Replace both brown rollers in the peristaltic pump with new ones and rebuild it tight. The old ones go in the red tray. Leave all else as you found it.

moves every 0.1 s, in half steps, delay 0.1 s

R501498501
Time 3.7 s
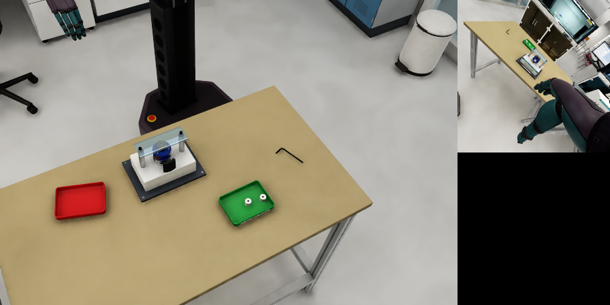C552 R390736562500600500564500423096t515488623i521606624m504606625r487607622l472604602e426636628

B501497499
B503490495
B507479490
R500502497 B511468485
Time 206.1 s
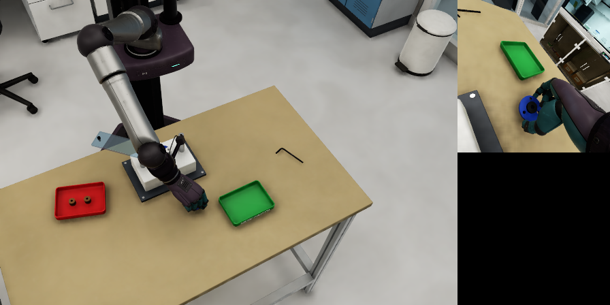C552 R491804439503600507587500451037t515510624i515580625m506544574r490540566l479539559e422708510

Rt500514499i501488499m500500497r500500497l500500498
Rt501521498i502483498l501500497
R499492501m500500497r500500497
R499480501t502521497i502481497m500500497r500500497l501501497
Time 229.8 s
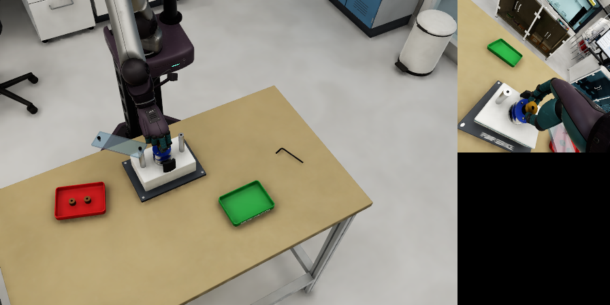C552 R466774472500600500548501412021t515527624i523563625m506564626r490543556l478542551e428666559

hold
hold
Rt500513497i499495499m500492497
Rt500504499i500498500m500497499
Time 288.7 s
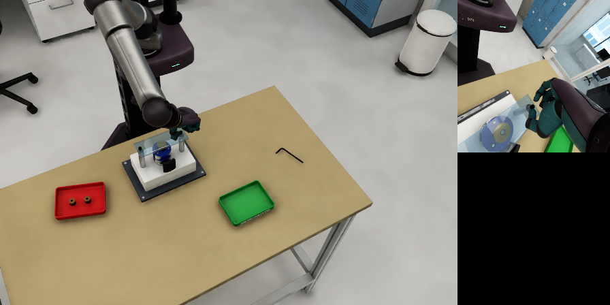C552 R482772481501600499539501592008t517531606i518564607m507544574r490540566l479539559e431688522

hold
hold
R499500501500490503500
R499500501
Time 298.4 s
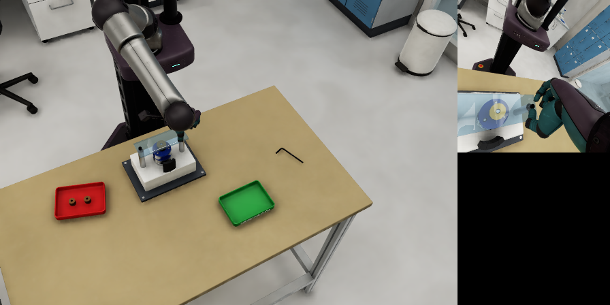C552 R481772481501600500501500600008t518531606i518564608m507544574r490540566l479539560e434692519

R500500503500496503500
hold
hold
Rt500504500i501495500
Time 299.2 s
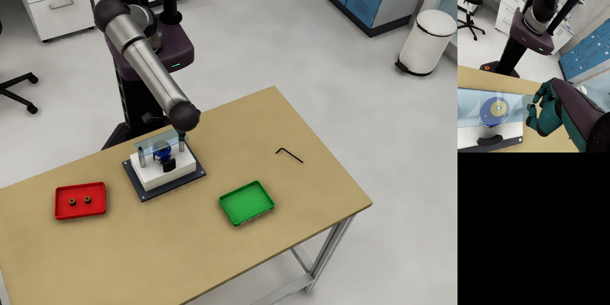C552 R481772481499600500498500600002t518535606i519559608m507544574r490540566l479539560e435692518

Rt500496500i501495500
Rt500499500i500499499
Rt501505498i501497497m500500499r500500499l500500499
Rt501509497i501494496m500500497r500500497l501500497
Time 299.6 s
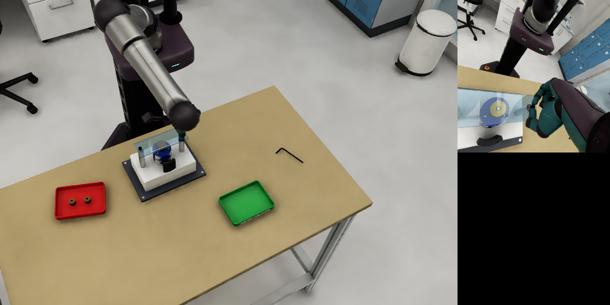C552 R481772481499600500498500600002t518533606i519555608m507544574r490540566l479539560e435692518

Rt501509496i502492495
R497500500500514500500m500500497r500500497l501501497
R499500499500556500500t501508496i501491495m500500497r500500497
R497500497500602500500m500500497r500500497l500500498
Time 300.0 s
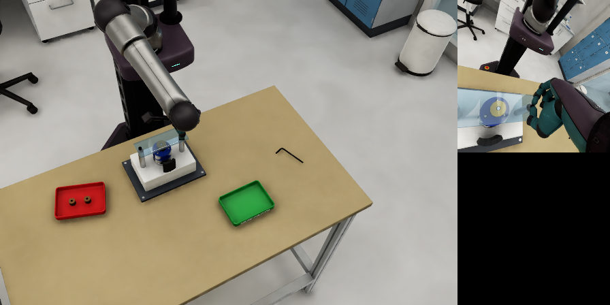C552 R482772481499600500502500600000t517536605i521555607m507544570r490540562l479540556e433692519

R497500497500636500500m500500497r500500497l500500498
R497500497500650500500
R497500497500656500500m500500497r500501497l500501498
R494500497499658499500
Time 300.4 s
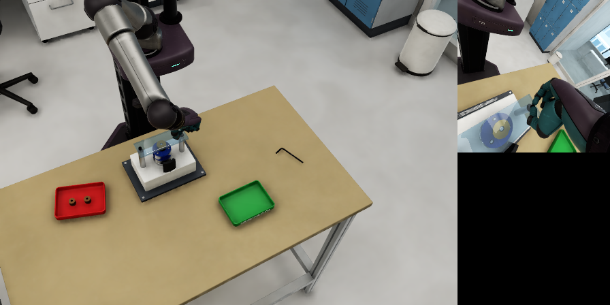C552 R482772480499600500567501574000t517535605i519555607m507544567r490540559l479540554e425683529

R494500497500658497500m500500497l500501498
R493500499500658497500m500501498r499501499
R492500500500658500500
R493500501500652500500
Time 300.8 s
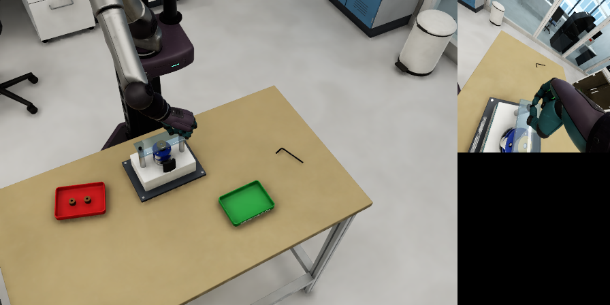C552 R481772480499600501600501497000t517535605i519555607m507544564r490541557l478541552e426671547

R492500503499632499500m500501499r500502499l500501499
R493500504499612499500
R493502504499596499500
R494502506499584501500
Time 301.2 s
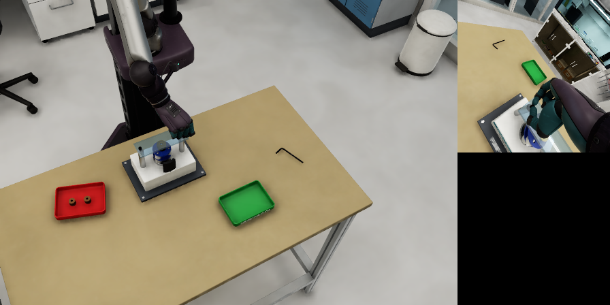C552 R481772480500600501573501432000t518535605i519555607m507546563r490543556l478542551e435665561

R494502506499572501500
R496500504499562499500
R497500506499558499500e554496531
R497500506499556499500
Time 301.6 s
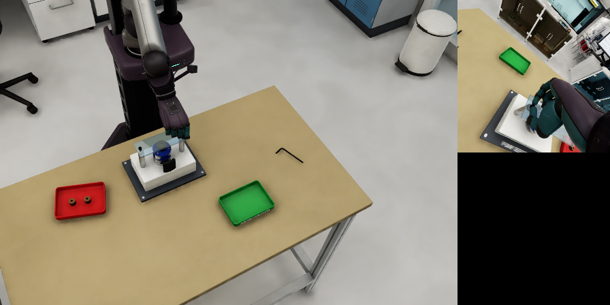C552 R480772480500600501540501409000t518535605i519555607m507546563r490543556l478542551e445663568

R497502506500556500500
R497502506500558500500
R497502506500560500500e562506522
R497502506499562501500
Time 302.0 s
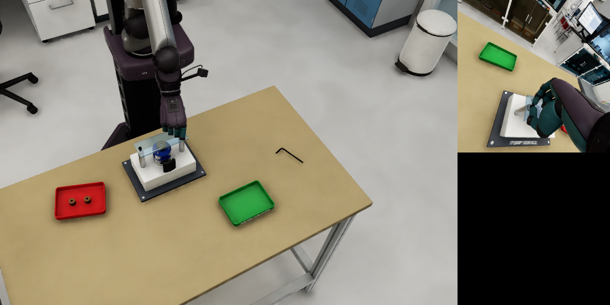C552 R480772480501600501510501401000t518536605i519555607m507546563r490543556l478542551e455663572

R497500506499564501500
R497500506499568501500
R497502506499592501500
R499502507499620501500
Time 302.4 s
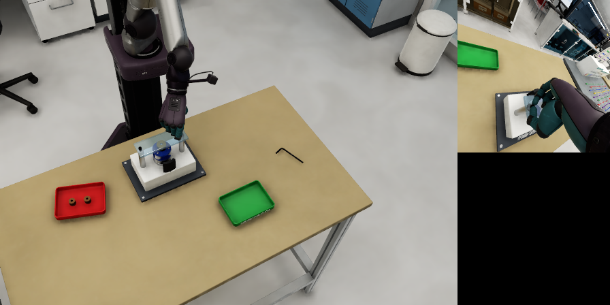C552 R480772480501600501468501405000t518535605i519555607m507546563r490543556l478542551e464665574

R500500506500642503500
R501500507500652503500
R503502506501656501500
R503502506500656500500
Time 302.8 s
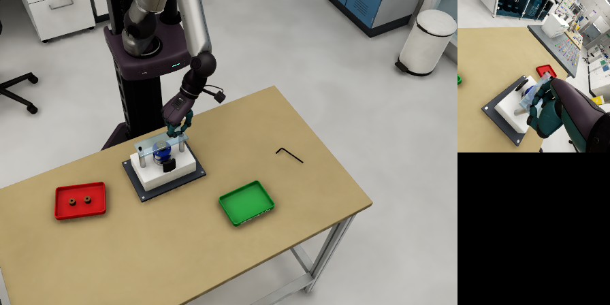C552 R480772481501600500415500448000t517535605i519555608m507546562r490543556l478542551e484674569

R504502504500656500500
R504502504501656499500e555582397
R506502503503656500500
R504502501503648500500t501506497i501493496
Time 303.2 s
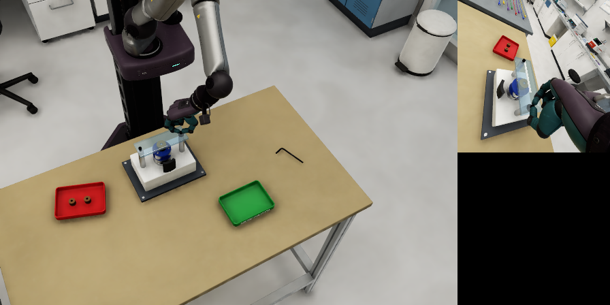C552 R480772481500600498405501532000t517535605i519555608m507546562r490543556l478542551e494687554

R503502500503608500500t500502499i500498499
Rt500499500i500501500
R500502500501526499500t500496500i500503500
Rt500494502i499505500
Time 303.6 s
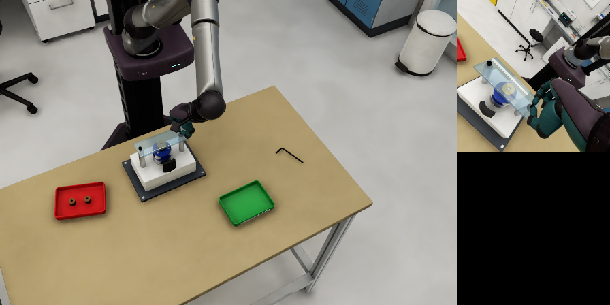C552 R481772481499600499437500577001t517535605i519556607m507546562r490543556l478542551e495693545

Rt500496501i499509501m500499505r500498504l500498503
Ri499506500m500499506r500499503l501497505
Rm500500506r500498506l500499503
R497498503500492500500m500500506r500500504l501499505
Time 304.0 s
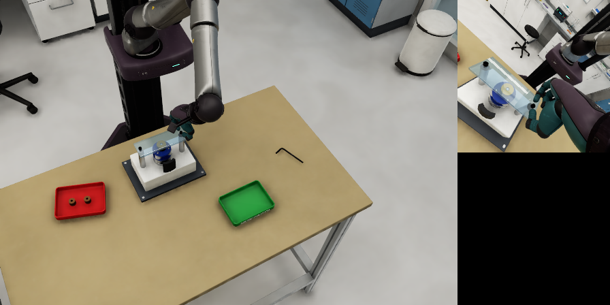C552 R481773481499600499439500579009t517530606i518564608m507544568r490542559l478540554e495693545

R497498503500452500500m500499505r500500504
R494498503500404500500r500500502l501499504
R494498503500368500500r500500502
R493498501500352500500m499500501l500500501
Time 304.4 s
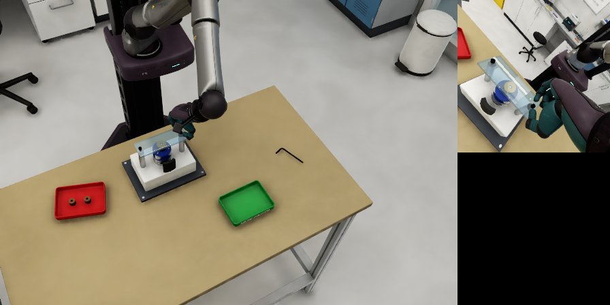C552 R481773481500600499418501557009t517530606i518564608m507544573r490541564l479539559e495688552

R494498500500346500500r500499501
R496498499499344501500m500500501r500499501
R496498499499342501500
R497498500499342501500
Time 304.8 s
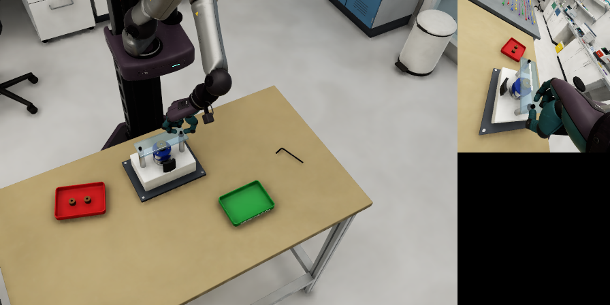C552 R480772481501600500403501477009t517530606i518564608m506543574r490540566l479539560e485676567

R497500500499342501500
R500500500497348500500
R500500500497370500500
R501498501497396500500
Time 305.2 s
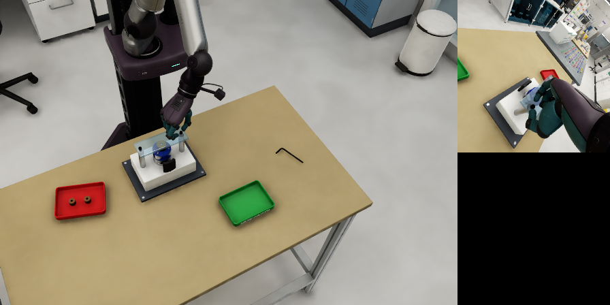C552 R480773481500600501462501408009t517530606i518564607m506543574r490540566l479539560e467666573

R499498501499418499500
R497498500499428499500
R497498500499434499500
R497496497499438499500
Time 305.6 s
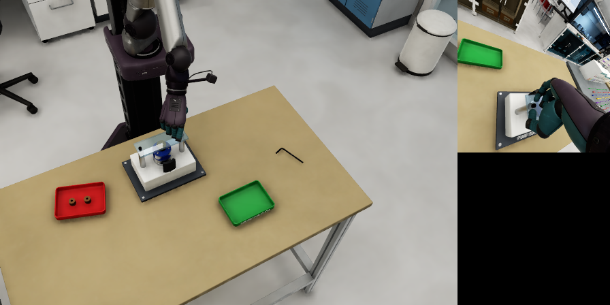C552 R480773481500600501500501400009t517530606i518564607m506543574r490540566l479539560e455663572

R497496497499442499500e441496478
R497496497499446499500i500499501
R499498499497446500500
R499498499497446500500e449502475
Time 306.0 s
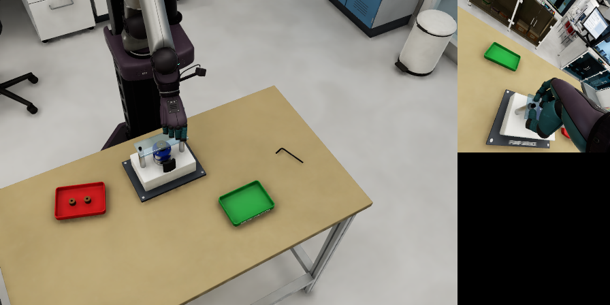C552 R480773480500600501532501405008t517530606i518564608m506543574r490540566l479539560e446663568

R500498500500438500500
R500498500499428499500
R501498499499418499500i500501500
R501498499499408499500
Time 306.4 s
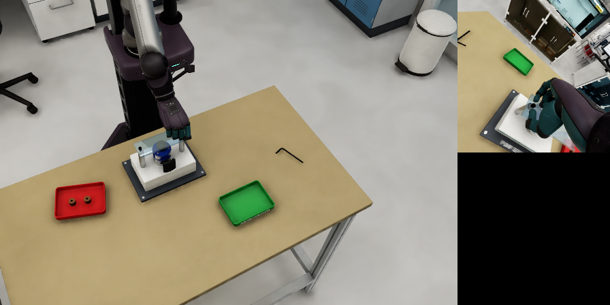C552 R480773480499600501562502422008t517530606i518563608m506543574r490540566l479539560e437664562

R504498499500388497500
R503498500500368497500
R500498500500354497500
R499498501499346499500
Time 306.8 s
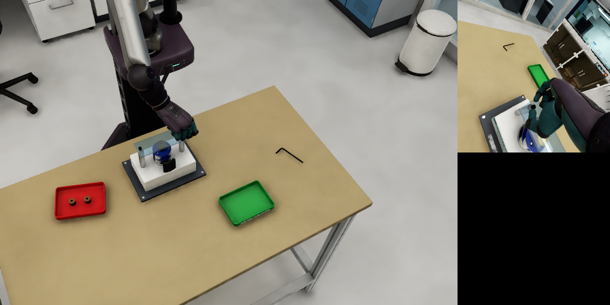C552 R481772480500600501599501484009t517530606i518564608m506543574r490540566l479539560e428670548

R497500503500344500500
R497502506501344501500
R497502506501344501500
R497502506500344503500
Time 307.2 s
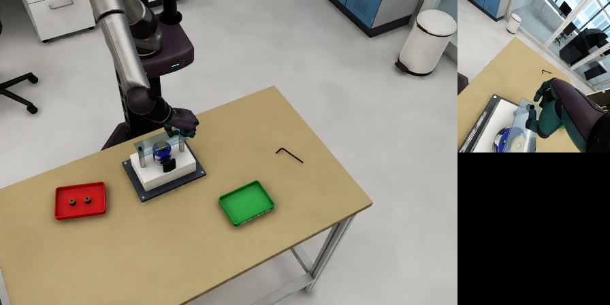C552 R482772480501600499576500565009t517530606i518564608m506543574r490540566l479539560e426682530

R496502504500344503500e563562422
R499502504501356504500
R500500503501398504500
hold
